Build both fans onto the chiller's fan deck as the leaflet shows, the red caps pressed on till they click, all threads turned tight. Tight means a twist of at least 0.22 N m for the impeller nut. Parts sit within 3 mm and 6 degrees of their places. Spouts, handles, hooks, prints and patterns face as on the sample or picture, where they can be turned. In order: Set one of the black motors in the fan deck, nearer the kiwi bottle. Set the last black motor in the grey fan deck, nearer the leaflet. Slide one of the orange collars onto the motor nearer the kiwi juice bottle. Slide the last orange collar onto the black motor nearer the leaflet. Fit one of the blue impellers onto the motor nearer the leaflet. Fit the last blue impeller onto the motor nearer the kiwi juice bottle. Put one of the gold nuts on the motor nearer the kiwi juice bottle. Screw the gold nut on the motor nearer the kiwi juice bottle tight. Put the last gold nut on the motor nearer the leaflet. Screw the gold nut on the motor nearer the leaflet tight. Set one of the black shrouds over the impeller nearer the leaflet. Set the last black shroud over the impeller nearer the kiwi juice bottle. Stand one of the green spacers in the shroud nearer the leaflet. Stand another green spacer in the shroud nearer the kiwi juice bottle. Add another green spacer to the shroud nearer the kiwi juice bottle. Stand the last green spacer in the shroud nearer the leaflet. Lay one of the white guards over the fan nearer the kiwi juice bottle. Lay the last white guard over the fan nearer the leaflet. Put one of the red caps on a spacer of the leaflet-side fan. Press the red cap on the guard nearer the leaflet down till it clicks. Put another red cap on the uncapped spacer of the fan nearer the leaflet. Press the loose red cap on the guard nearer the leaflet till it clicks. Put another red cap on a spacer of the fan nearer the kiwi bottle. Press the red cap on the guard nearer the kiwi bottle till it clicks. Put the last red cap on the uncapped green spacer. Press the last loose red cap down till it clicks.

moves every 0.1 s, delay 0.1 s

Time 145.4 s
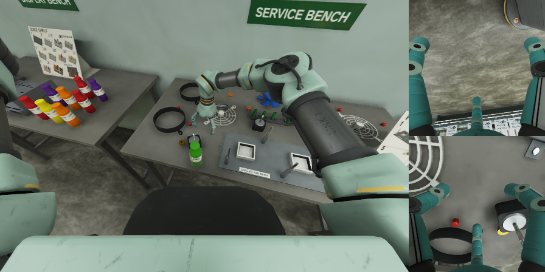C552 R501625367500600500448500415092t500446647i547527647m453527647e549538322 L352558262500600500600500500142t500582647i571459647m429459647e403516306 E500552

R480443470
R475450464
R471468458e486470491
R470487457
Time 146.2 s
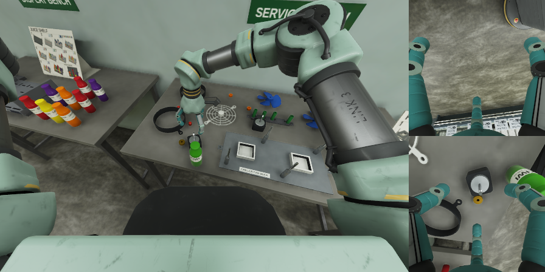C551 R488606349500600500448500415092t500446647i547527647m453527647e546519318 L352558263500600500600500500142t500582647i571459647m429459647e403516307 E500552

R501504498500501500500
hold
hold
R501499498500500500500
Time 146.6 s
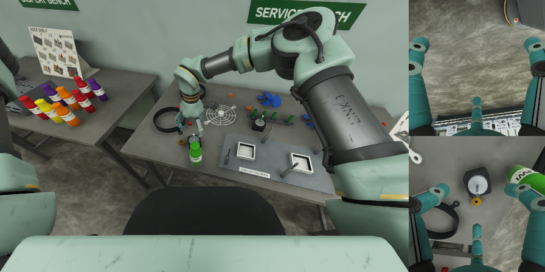C552 R487609348500600500447500415092t500446647i547527647m453527647e545521318 L352558262500600500600500500142t500582647i571459647m429459647e403516306 E500552

R501500498
R501508499
R501519500
R501535500500499500500
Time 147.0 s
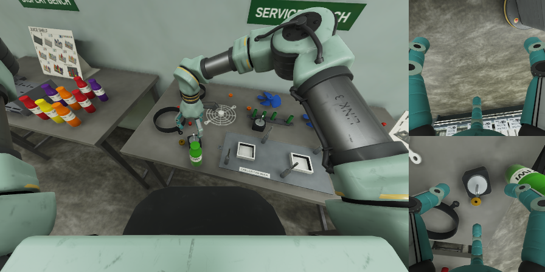C551 R487610348500600500447500415092t500446647i547527647m453527647e545522319 L352558262500600500600500500142t500582647i571459647m429459647e403516306 E500552

R501548500
R501554499
R501554498500499500500t500504500i497498500m503498500
R501543498t500512500i490494500m510494500
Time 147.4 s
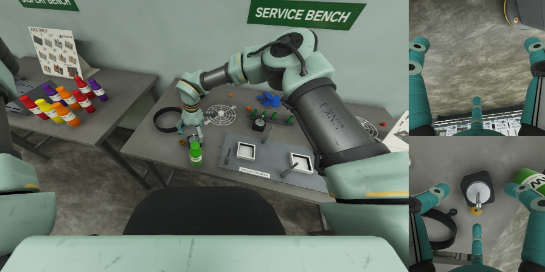C551 R487624348500600500448500415092t500446647i547527647m453527647e543533321 L352558262500600500600500500142t500582647i571459647m429459647e403516306 E500552

R501531498i490494500m510494500
R501517498t500512500i490494500m510494500
Rt500502499i497498499m503498499
Rt500513497i485491496m515491496
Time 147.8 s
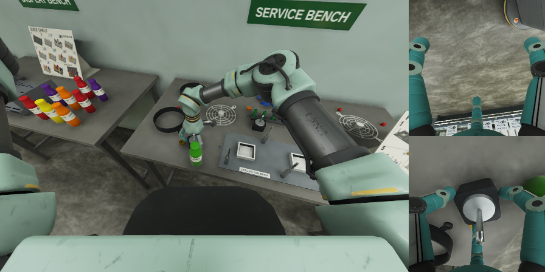C551 R487634348500600500448500414071t500457647i537522647m463522647e542539321 L352558262500600500600500500142t500582647i571459647m429459647e403516306 E500552

Rt500525492i471483488m530482488
Rt500533488i462478482m538478481
Rt500533488m537478482
hold
Ri465478483
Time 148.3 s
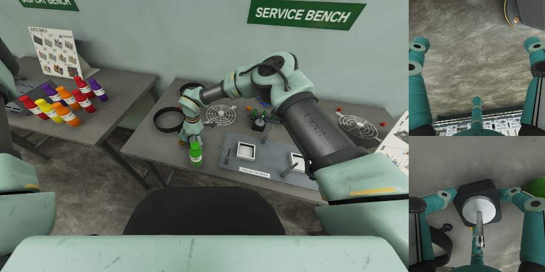C551 R487635348500600500448500414066t500458646i535521645m465521646e541539322 L352558262500600500600500500142t500582647i571459647m429459647e403516306 E500552

R501499498
hold
R501497498
R501488498
R501474498
R501454499
R501437499i465477483m535476483
R501425498
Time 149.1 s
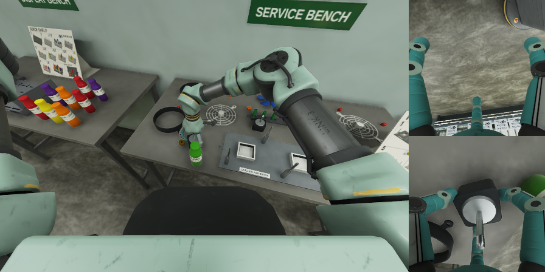C552 R487630348500600500448500414066t500458646i535521646m465521646e542535321 L352558262500600500600500500142t500582647i571459647m429459647e403516306 E500552

R504423499
R515432501500501500500
R530448503500502500500
R548471505500506500500
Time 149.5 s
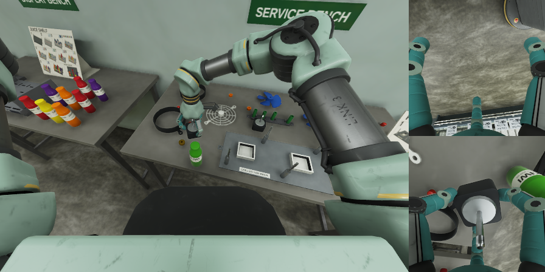C551 R488608348500600500448500414066t500458646i535521646m465521646e546521318 L352558262500600500600500500142t500582647i571459647m429459647e403516306 E500552

R561492504500509501500
R570508501500513501500
R572516497500516501500
R572519491500518500500
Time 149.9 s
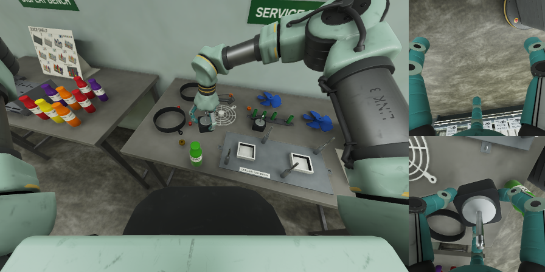C552 R504603350500600500442500419066t500458646i535521646m465521646e560516317 L352558262500600500600500500142t500582647i571459647m429459647e403516306 E500552

R570521487500518500500
R568523481500518500500
R567524476500518500500e559518486
R565525471500518500500i466476483m535476482e564526482
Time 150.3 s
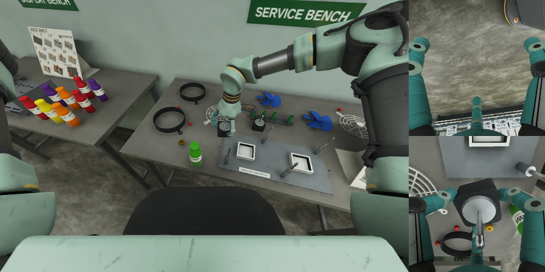C552 R525610348499600500427500431066t500458646i535521646m465521646e578518314 L352558262500600500600500500142t500582647i571459647m429459647e402516306 E500552

R562524468500517500500e563529479
R553521470500513500500e554528479
R541516474500510500500e542523481
R525510482e526518488
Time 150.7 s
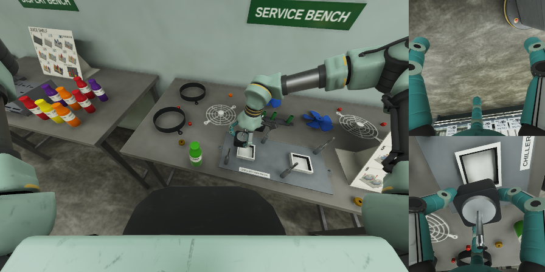C552 R546619338499600500415500447066t500458646i535521646m465521646e601527306 L352558262500600500600500500142t500582647i571459647m429459647e402516306 E500552

hold
hold
R501497498
R501497498 L500499499
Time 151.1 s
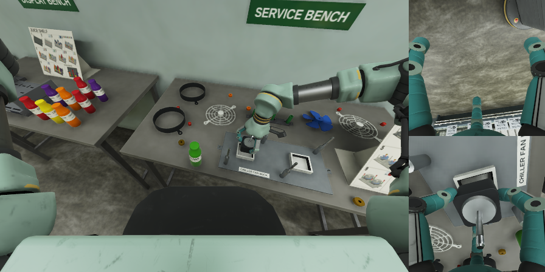C551 R550622335500600500414500450066t500458646i535521646m465521646e605530304 L352558262500600500600500500142t500582647i571459647m429459647e402516306 E500552

hold
hold
R501499498i466476483m534475482
R501502499
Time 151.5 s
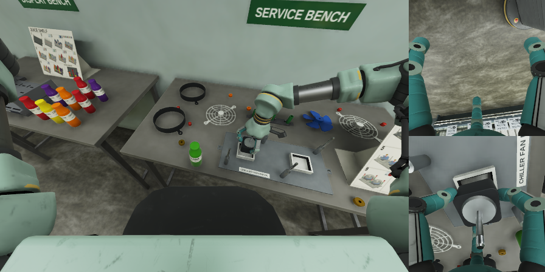C552 R550622335500600500414500450066t500458646i535521646m465521646e605530304 L352558262500600500600500500142t500582647i571459647m429459647e402516306 E500552

R500504499
R500505499
R500505499
R500505498
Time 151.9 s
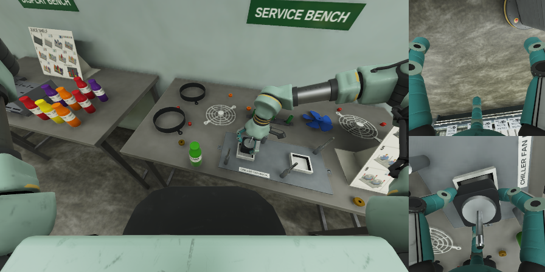C551 R550624335500600500414500450066t500458646i535521646m465521646e605531305 L352558263500600500600500500142t500582647i571459647m429459647e402516306 E500552

R500505498
R500505498
R501505499
R501505499
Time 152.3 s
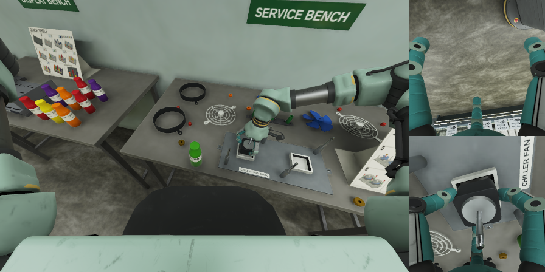C551 R550626335500600500413500450066t500458646i535521646m465521646e605533305 L352558262500600500600500500142t500582647i571459647m429459647e402516306 E500552

R501505499
R500505499
R500505498
R500505498
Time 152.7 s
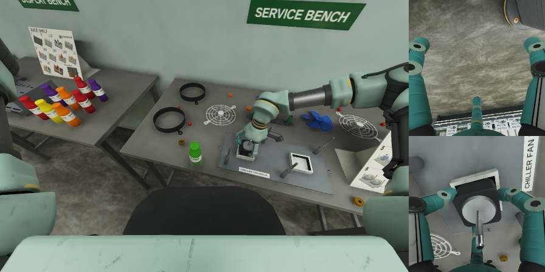C551 R550629335500600500414500450066t500458646i535521646m465521646e604534306 L352558262500600500600500500142t500582647i571459647m429459647e402516306 E500552

R501506498
R501504499
R501502499t500532489i467475483
hold
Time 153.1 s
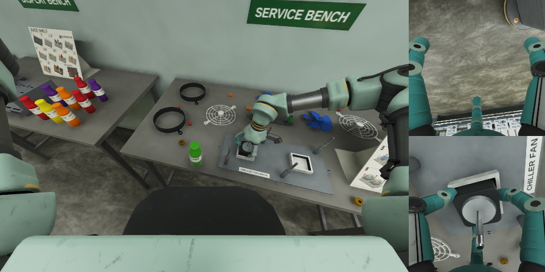C551 R550631335500600500414500450066t500458646i535521646m465521646e604536306 L352558262500600500600500500142t500582647i571459647m429459647e402516306 E500552

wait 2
R501496498t500526492i472481488m529480488
R501497499t500510498i489492497m511491497
R501496499t500499500i501500500m499500500
R501493499t500498500i502501500m499501500
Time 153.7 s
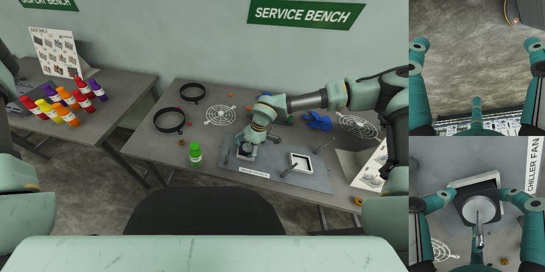C551 R550632335500600500414500450068t500457646i535521646m464521646e604536306 L352558262500600500600500500142t500582647i571459647m429459647e402516306 E500552

R501483499t500497500i503501500m498501500
R501471498t500497500i503501500m497501500
R501454498t500489500i510505500m490505500e502471492
R501440499t500492500e504463488
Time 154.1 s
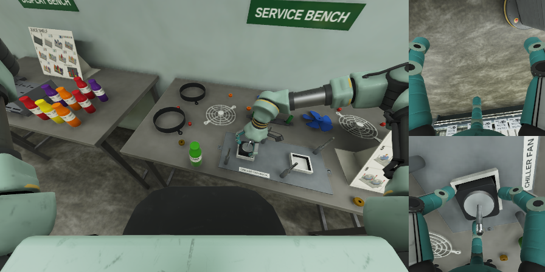C551 R550624335500600500414500450078t500452646i540523646m460523646e605532305 L352558263500600500600500500142t500582647i571459647m429459647e402516306 E500552

R504431504m493504500e504458485
R509430512i503502500e503461485
R517440526e500469489
R526453540500501500500
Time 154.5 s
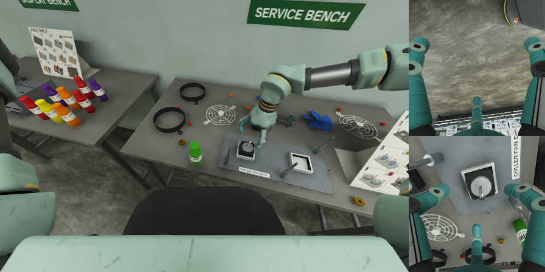C551 R552604339500600501414500450092t500446646i547527646m453527646e607519300 L352558263500600500600500500142t500582647i571459647m429459647e402516307 E500552

R534469552
R538483560500502500500
R540495563
R540505563500502500500
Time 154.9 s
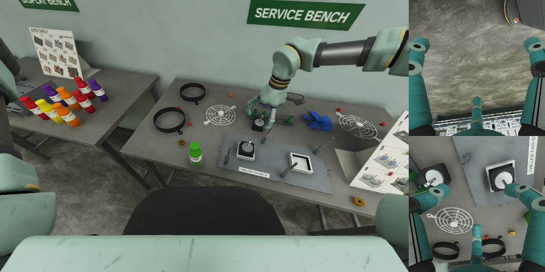C551 R561597353499600500413499451092t500446646i547527646m453527646e606517300 L352558263500600500600500500142t500582647i571459647m429459647e402517307 E500552

R539515560
R536524556500502499500
R529530543
R520531530501501499500
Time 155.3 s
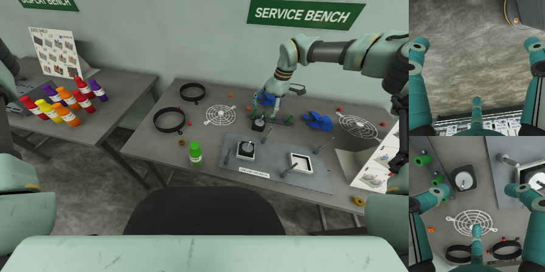C551 R574603374499600499412499453092t500446646i547527646m453527646e597527309 L352558263500600500600500500142t500582647i571459647m429459647e402517306 E500552

R511524515
hold
hold
R501500499
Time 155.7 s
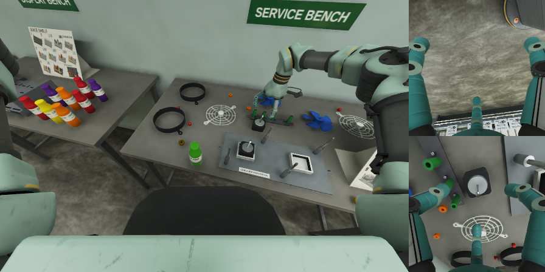C552 R576609378500600500412500453092t500446646i547527646m453527646e594532311 L352558262500600500600500500142t500582647i571459647m429459647e402516306 E500552

hold
hold
R500508499
R500519499
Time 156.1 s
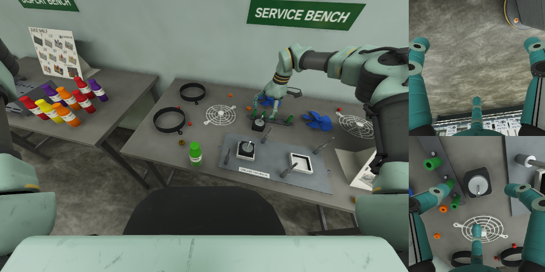C551 R576609378500600500412500453092t500446646i547527646m453527646e594532311 L352558262500600500600500500142t500582647i571459647m429459647e402516306 E500552

R500536499
R500548499
R500555499
R500554499t500505501i496497501m504498501
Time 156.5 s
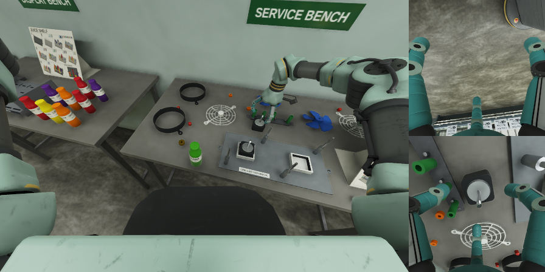C551 R576622378500600500412500453092t500446646i547527646m453527646e593540313 L352558262500600500600500500142t500582647i571459647m429459647e402517306 E500552

R501544499t500513501i489494501m511494501
R501531498i489494500m511494500
R501517498t500512500i490494500m510494500
R500507498t500506500i496497500m505497500
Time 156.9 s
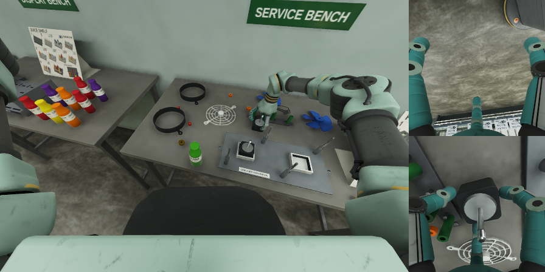C552 R576634378500600500412500453072t500457647i538522647m462522647e592548314 L352558262500600500600500500142t500582647i571459647m429459647e402516306 E500552

Rt500507498i492495498m508495498
Rt500520494i476485492m524486492
Rt500532488i462478482m537478482
Rt500534487i460476480m539477480
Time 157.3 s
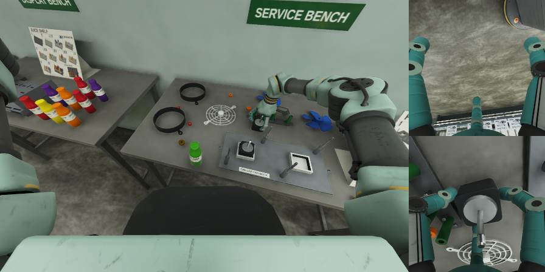C551 R576635379500600500412500453068t500459647i537522646m464521646e591549315 L352558263500600500600500500142t500582647i571459647m429459647e402517307 E500552

hold
Rm538476481
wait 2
R500490498
R500477497
R502458496
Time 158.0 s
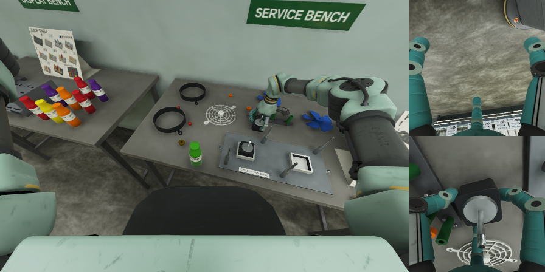C552 R576634378500600500412500453066t500460646i536522646m465521646e591548314 L352558263500600500600500500142t500582647i571459647m429459647e402517306 E500552

R506441494
R518437484
R530444472
R541460461500499500500
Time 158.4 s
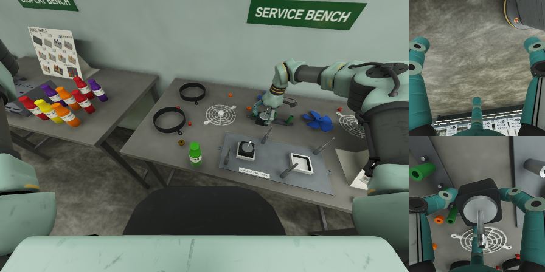C552 R580617375500600500412500453066t500460646i536522646m465521646e599536309 L352558262500600500600500500142t500582647i571459647m429459647e402516306 E500552

R546476453i462475480e551485461
R547489447e553494456
R545497443500499501500
R540502440e551508449
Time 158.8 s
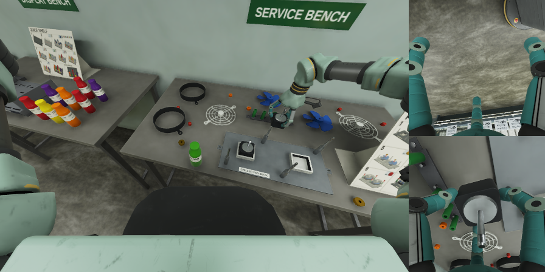C552 R592612363500600500412500452066t500460646i536522646m465521646e611532300 L352558262500600500600500500142t500582647i571459647m429459647e402516306 E500552

R536506437500498501500
R530509435
R527512434i462474480m537475481e539519444
R522514433500499500500
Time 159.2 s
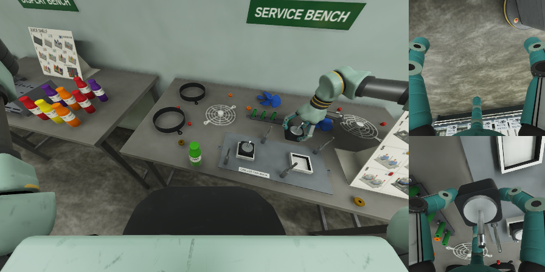C551 R604615344499600501413500451066t500460646i536522646m465521646e627534282 L352558262500600500600500500142t500582647i571459647m429459647e401516306 E500552

R518515434
R512513442500499500500
R507510453
R503506470
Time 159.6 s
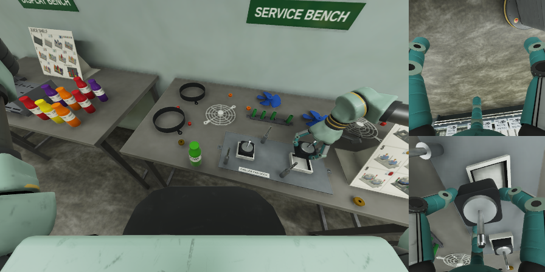C551 R609620325499600501413500450066t500460646i536521646m465521646e637540264 L352558263500600500600500500142t500582647i571459647m429459647e401516307 E500552

hold
hold
hold
R499497498
